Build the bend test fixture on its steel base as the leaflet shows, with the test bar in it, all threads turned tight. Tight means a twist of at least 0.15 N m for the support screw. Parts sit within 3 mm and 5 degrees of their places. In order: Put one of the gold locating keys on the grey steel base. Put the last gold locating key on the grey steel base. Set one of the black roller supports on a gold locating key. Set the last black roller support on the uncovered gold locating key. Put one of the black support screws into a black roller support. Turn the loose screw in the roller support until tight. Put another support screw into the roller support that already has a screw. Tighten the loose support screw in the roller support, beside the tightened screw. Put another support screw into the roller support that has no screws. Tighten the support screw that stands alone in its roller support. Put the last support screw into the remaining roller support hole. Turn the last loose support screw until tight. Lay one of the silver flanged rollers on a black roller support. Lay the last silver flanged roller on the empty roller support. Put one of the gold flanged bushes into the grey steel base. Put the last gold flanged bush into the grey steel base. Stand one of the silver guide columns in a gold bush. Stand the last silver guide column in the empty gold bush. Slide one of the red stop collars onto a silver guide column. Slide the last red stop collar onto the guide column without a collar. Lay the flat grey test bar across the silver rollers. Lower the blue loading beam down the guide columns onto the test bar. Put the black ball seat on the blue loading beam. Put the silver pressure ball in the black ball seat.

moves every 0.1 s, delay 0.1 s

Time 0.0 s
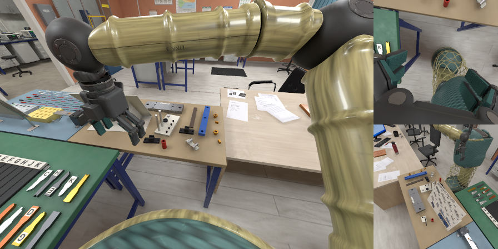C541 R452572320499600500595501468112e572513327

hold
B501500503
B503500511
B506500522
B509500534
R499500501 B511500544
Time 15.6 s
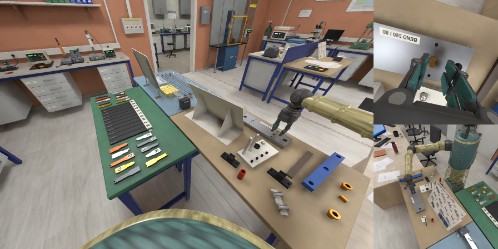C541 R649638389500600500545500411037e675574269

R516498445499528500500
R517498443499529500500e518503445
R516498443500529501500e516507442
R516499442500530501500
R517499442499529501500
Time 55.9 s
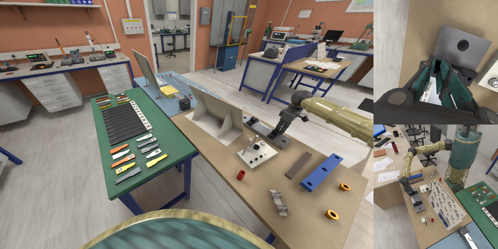C541 R656645400500600500417500444014e669581280

R509499482
R509499487
R505499499
R497499512
R490500518e491504517
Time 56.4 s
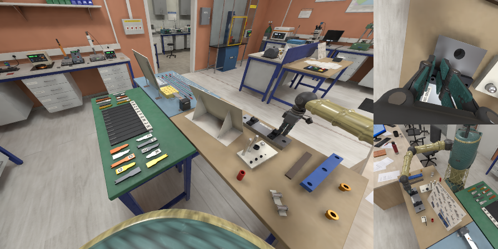C541 R659644397500600500417500444015e671581279

R489500513
R493501501
R502500488
R509500482
R510499487
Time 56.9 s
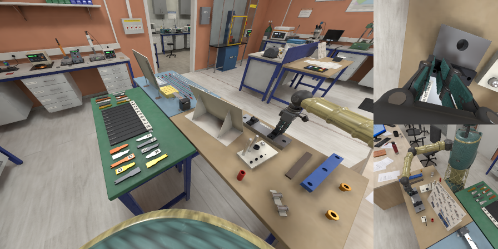C541 R656644399500600501417500444016e670581279

R507499497
R497499511
R490500518500499500500
R490500515500493500500
R493501508501489500500
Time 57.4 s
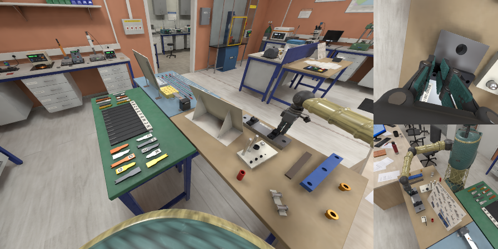C541 R657644400499600499418499442015e669581282

R497500503501492499500
hold
R498499500501500500500
hold
R500500500500500500486
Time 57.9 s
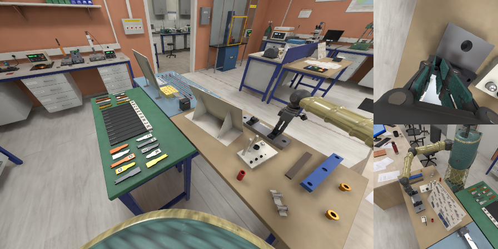C541 R655644401500600500424500435014e669581282

hold
hold
hold
hold
hold
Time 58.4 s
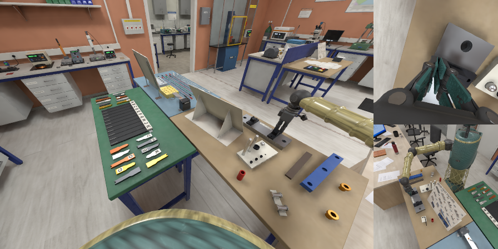C541 R656644401500600500424500435005e669581282

R499499501501506500500
R499499501501512500500
R499499501500514500500
R499499501500514500500
R499499501500511500500
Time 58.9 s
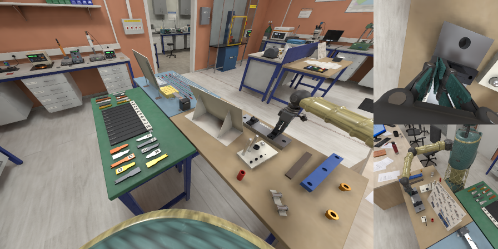C541 R655644401500600500415500447004e669581282

R499499500500508500500
R499500500500500500500
hold
hold
hold
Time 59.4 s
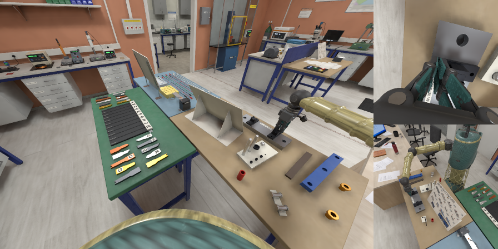C541 R656644401500600500413500451004e669580282

hold
R499500500500500500510
R499500500500500500507
hold
hold
R500499500
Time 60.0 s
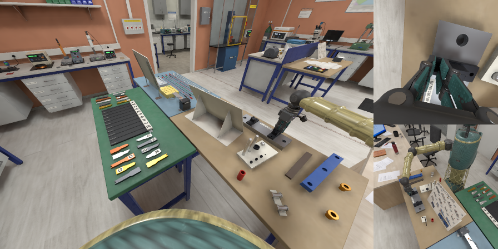C541 R655644401500600500413500451013e669580282

hold
hold
R499486500
R498473499500499500500
R494467494500494500500
R488471487500488500500
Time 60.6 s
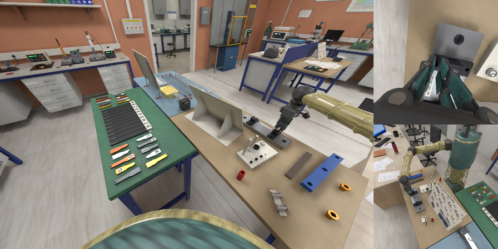C541 R655637401500600500414500449013e669578282

R480481479500479500500
R473494471500470500500e511501479
R469500467500466500500
R468502466500465500500
R467504466499465500500
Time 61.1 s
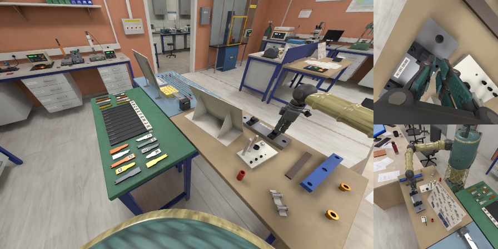C541 R642631387500600501448501414013e674575272

R467506466499465501500
R467508466499465501500e507506483
R468509465499464500500e507509483
R468510466499465500500
R469513468499467501500
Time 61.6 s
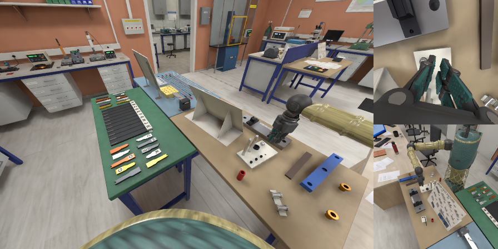C541 R623636366501600501519501402013e679578260

R476517475499474501500
R485518484500483501500
R492512493500492501500
R497504498
R499500500499500500500
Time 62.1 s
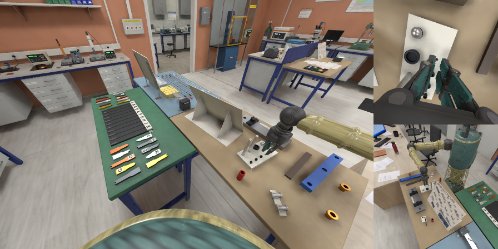C541 R615642359500600501545501411013e680580257

R499500500
R497501499500500500509e500505500
R488505494e499507502
R480509489499500500500
R482514491
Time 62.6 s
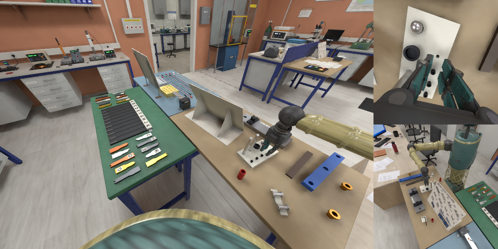C541 R612642357500600501545501411022e679579257

R489520495
R496514498
hold
hold
R499499500
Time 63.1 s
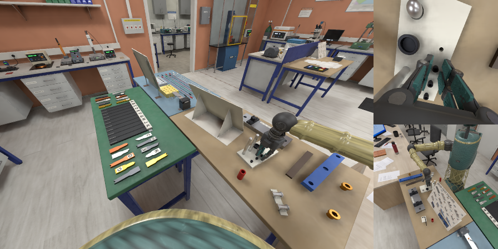C541 R608648355500600500545500411022e679581259

R500500500500500500478
hold
hold
hold
hold
hold
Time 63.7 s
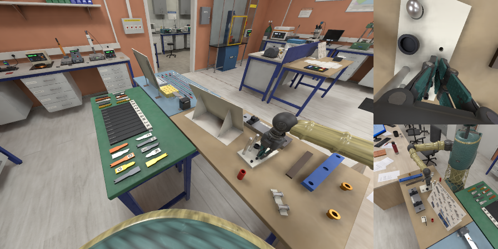C541 R608648355500600500545500411007e679581259

R500486501
R501472502500502500500
R506469508500510500500e499491502
R512475516500519500500e498493505
R520487524500528500500e497496508
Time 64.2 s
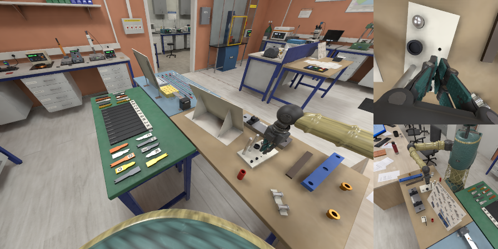C541 R611636359500600500531500405007e679577260

R524495529500534500500e496499511
R526499531500536499500e495499513
R526500532500537499500e495498513
R526500532501537499500e494500515
R526500532501537499500e494501515
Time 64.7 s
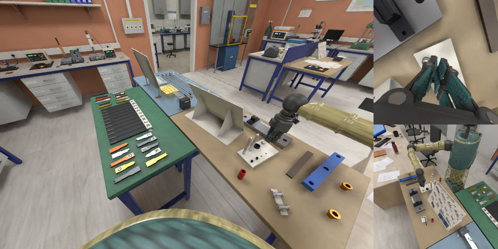C541 R626635375499600499464499407007e676576267

R526502531501537499500
R525502530501536499500
R520503524501529499500
R514505517501521499500
R507504509500511499500
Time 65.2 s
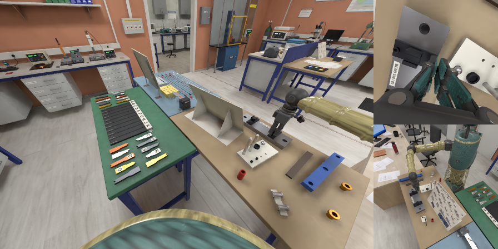C541 R637637388499600500421499439007e673577273

hold
hold
R499499500501500500500
hold
R500500500
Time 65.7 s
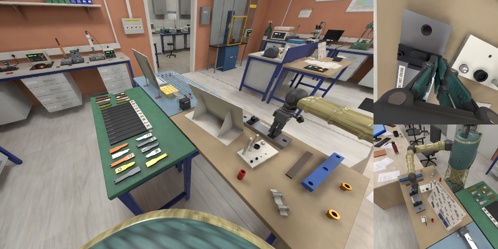C541 R638637390500600500417500444007e672577275

hold
R500502499
R500504499
R500506500
R500505500
R499505500
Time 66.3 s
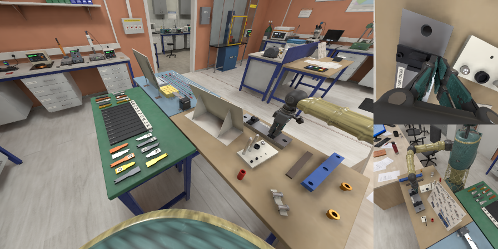C541 R639640390500600500417500444007e673578275

R499504500
R499505500
R499505500
R499503500
R500501500
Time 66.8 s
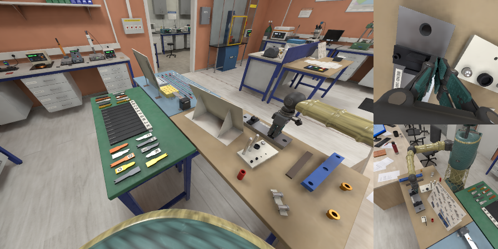C541 R638642390500600500417500444007e673578275

hold
hold
R500501500500501500510
R500501500500501500507
hold
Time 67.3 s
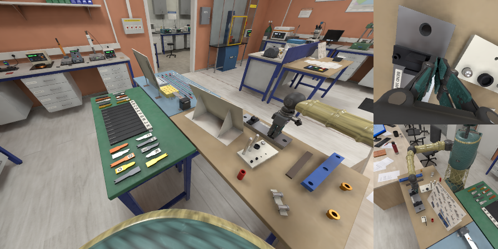C541 R639642390500600500417500445011e673579275

hold
hold
R500500498
R500501497
R498500497
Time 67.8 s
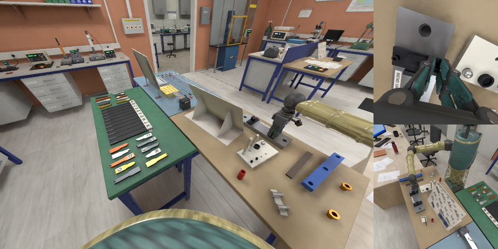C541 R639643389500600500417500445014e673579274

R498500495
R504500487
R509500482e508505483
R509499488e505504489
R505499501
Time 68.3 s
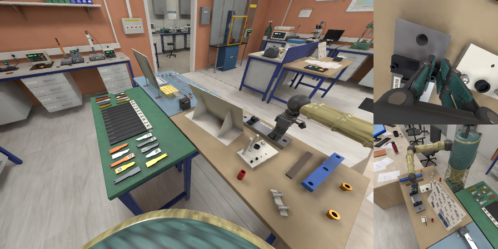C541 R641643385500600501416501445014e675580270

R495500514
R489500518
R490500511
R495500498
R503499486500500500500
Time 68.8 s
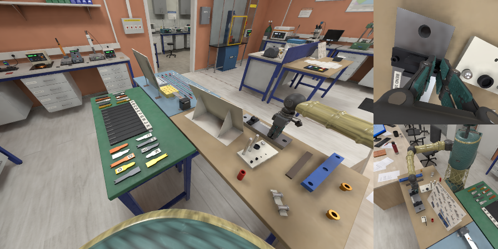C541 R639643389500600500417500445014e673580274

R509499482
R508500490
R504499501
R496499513
R490500518
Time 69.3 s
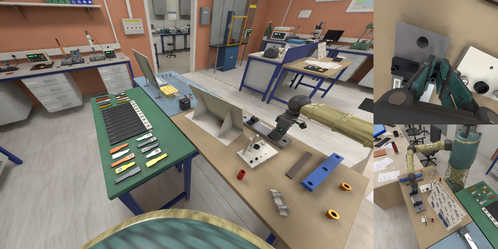C541 R641643387500600500417499444015e674579272

R489500511
R494500499
R501500490e505502489
R508499484e508505483
R509499488e505504489
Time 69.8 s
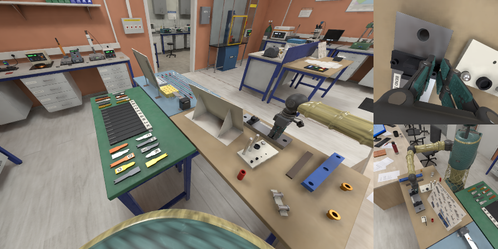C541 R640643386500600500417500445015e674578271

R505500500e500500500
R496500513
R490499518
R489500512
R494500499
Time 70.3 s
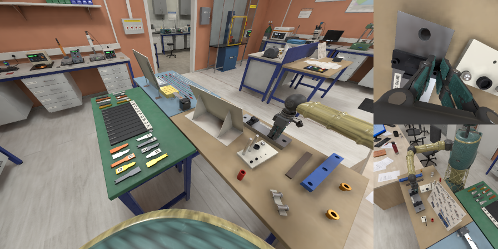C541 R639644389500600499417499444014e673580273

R503499486
R509500482
R509500489
R504499501
R496499513
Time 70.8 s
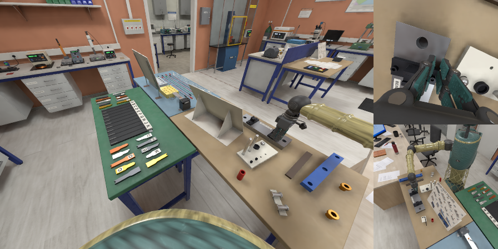C541 R642644385500600500417500445014e675580270

R490500517
R490500511
R494500499
R503499487
R509500482
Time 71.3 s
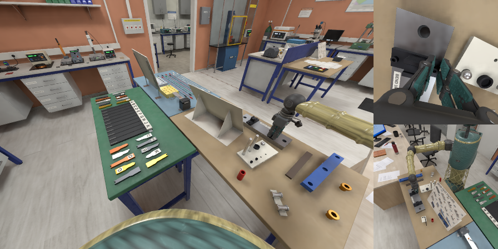C541 R640644387500600500417500445015e674579272

R509499489
R504499501e500505500
R495500513e494503513
R490500517e492502518
R490500510
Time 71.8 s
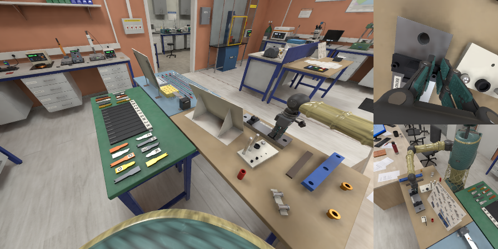C541 R640643388500600499417499444015e673580273

R494500499
R503500487
R509500482
R509499488
R505499500
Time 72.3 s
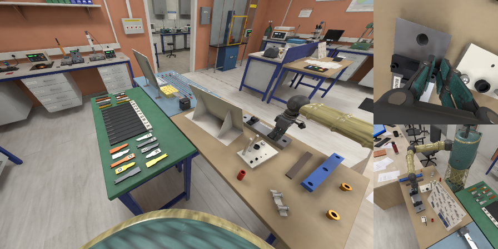C541 R642644385500600501417500445014e675580269

R496500513
R490500518
R489500513
R493500501
R503499487
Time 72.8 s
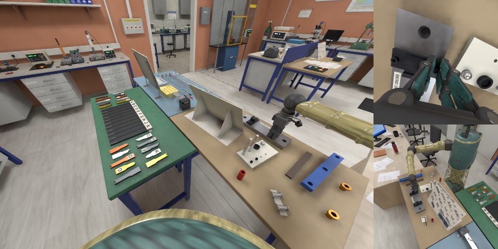C541 R639644388500600500417500445014e673580274

R509500482
R509500488
R505499499
R496499512
R490500518
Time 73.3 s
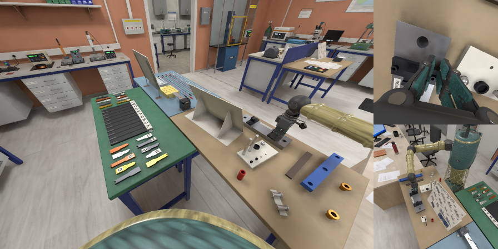C541 R641644386500600500417499444015e674580272

R489500512
R493500501
R503500488
R509500482e508505483
R509499488e505505489
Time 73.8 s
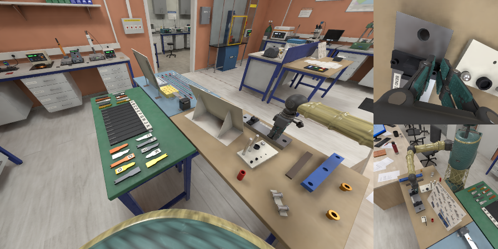C541 R641643386500600501417501445015e675580270

R506500499e499500502
R496500512e494497513
R490500518500498499500e492499517
R490500515500492499500e493500515
R493500508500489500500
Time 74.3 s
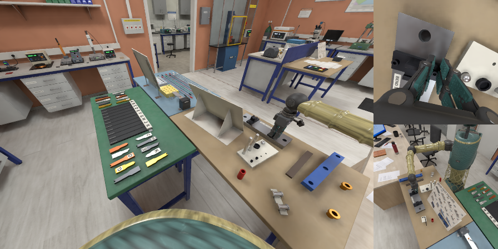C541 R639642389500600499420499440014e673579275

R496499503501493500500
hold
R496500504
hold
R497500503501499500486
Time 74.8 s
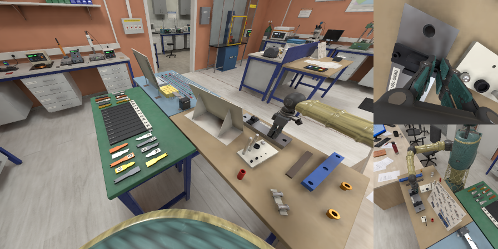C541 R639642390500600499423500436014e672579275

hold
hold
hold
R498499501
hold
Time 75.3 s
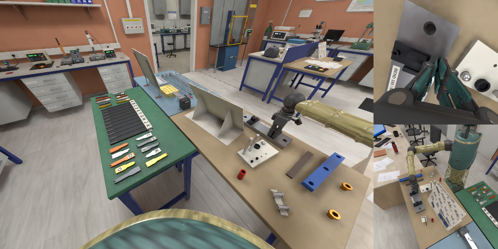C541 R639643390500600500424500435006e672579275

hold
hold
R499499500500506500500
R499499500500511500500
R499499500500514500500
R499499500500514500500
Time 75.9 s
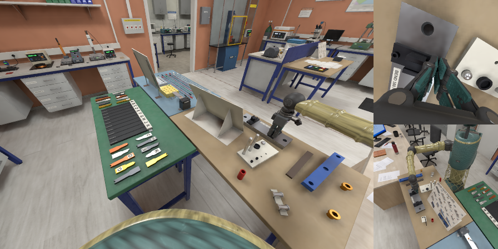C541 R638643390500600500418500443006e672579275

R499499500500511500500
R499499500500507500500
R499499500500506500500
R499499500500506500500
R499499500500506500500
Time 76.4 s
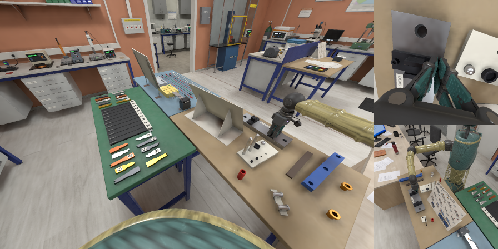C541 R638643390500600500410500456006e672578275

R499499500500506500500
R499499500500505500500
R499499500500505500500
R499499500500499500500
hold
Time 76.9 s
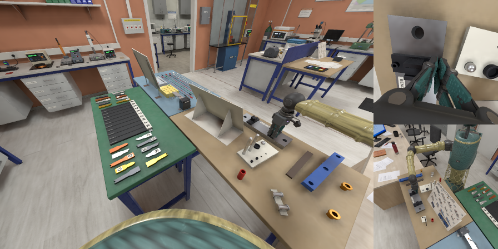C541 R638643390500600500407500463006e672578275

hold
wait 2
R499499500500500500510
R499499500500500500507
hold
hold
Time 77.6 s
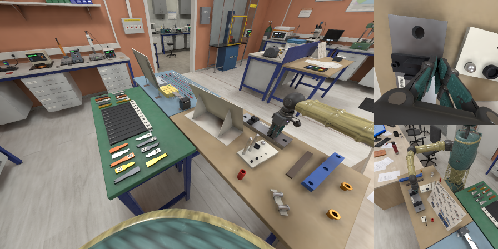C541 R638643390500600500408500461011e672578275

R500500500
hold
hold
R500486500
R499473499500499500500
R495471495500493500500
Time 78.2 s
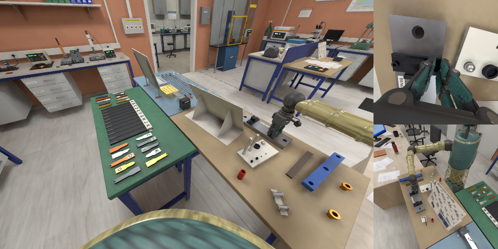C541 R638641390500600500408500461013e672577275

R490478489500486500500
R484489482500477500500
R478499476500469500500e506502487
R475504473500465500500e507506485
R475505472499463500500e506505487
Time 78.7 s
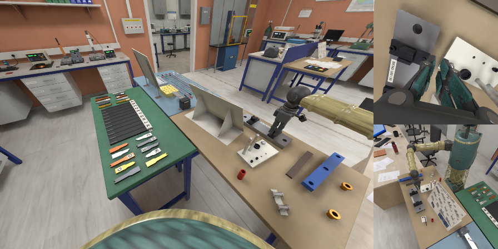C541 R630631381500600501431501428013e675574268

R475505472499463500500e505502488
R475506472499464500500e505503488
R475505472500463500500e505505488
R475505472500463501500
R475506472499464501500
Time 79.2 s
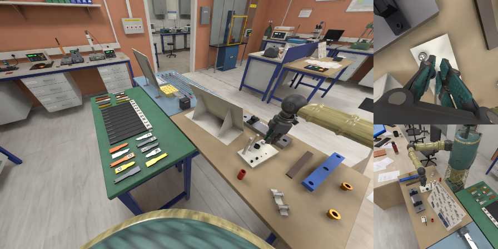C541 R617635366501600501495501400013e678576261

R476507474499466500500
R480511479499472500500
R486513484499480500500
R493508492499489501500
hold
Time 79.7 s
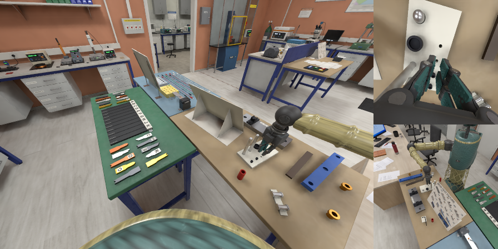C541 R607640354501600500545500411013e679577259

R499500500500500500500
hold
hold
R489503494500500500509e500505501
R478509489
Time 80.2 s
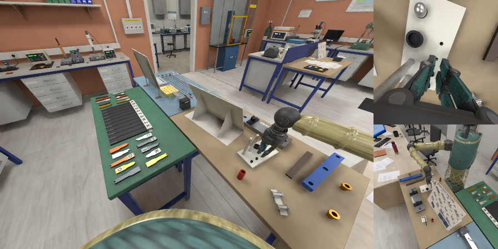C541 R606641354500600500546500411013e679577259

R481516491
R490519496
R496513498
hold
R499500500
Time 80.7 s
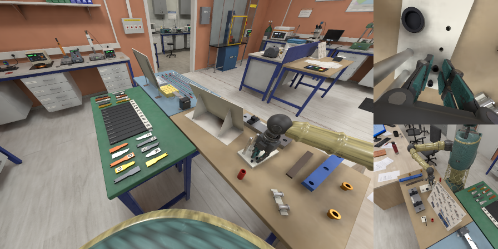C541 R599647350500600500546500411022e678580261

hold
R499500500500500500478
hold
hold
hold
